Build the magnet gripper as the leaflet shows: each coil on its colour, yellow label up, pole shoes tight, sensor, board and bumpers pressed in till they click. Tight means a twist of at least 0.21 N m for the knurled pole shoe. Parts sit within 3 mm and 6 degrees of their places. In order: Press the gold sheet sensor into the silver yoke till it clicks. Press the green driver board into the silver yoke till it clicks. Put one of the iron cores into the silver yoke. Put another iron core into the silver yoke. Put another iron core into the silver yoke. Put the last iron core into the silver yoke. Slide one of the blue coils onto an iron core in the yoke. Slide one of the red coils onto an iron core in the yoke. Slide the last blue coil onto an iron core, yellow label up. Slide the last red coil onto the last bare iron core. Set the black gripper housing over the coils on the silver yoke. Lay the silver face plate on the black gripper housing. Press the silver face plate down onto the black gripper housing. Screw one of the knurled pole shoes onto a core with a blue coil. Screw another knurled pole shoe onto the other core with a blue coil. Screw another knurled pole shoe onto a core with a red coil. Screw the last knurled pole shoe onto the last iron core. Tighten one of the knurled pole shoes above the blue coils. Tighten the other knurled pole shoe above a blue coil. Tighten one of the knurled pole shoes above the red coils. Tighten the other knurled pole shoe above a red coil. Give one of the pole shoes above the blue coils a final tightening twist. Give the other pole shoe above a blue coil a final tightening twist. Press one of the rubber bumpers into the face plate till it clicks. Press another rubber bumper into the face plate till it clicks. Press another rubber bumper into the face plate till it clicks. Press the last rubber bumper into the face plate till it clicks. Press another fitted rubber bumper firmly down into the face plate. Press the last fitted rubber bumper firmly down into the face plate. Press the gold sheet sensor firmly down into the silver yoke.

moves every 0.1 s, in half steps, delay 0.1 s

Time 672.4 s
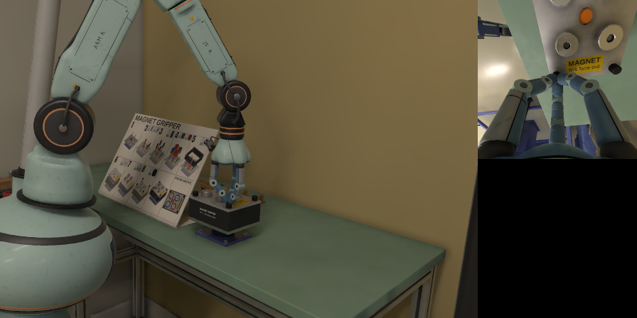C512 R502584524500600500599500514000t500492646i507503647m495503646e450453512

R500500500500500500500
R499500502
hold
hold
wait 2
R505490507
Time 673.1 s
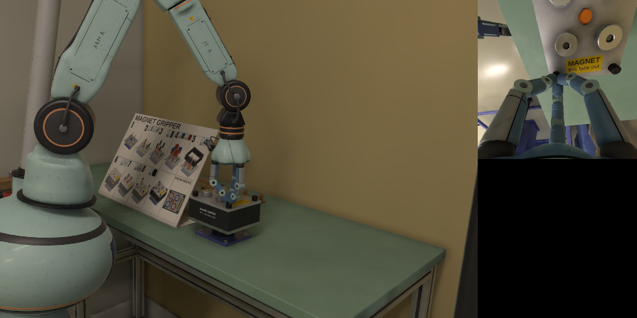C512 R502584525500600500599500514000t500492646i507503647m494504647e449453512

R513482517500498500500
R530486533500492500500
R543494545499486502500
R551498552499482502500
R549500551500482500500
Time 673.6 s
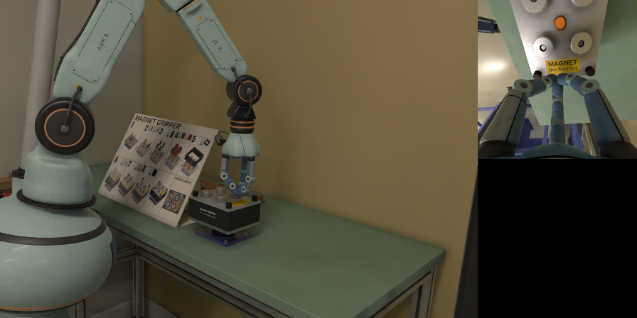C512 R511581534499600499597501523000t500492646i507503647m494504647e454455516

R542500544501486498500
R533500535501490498500
R519500520
hold
hold
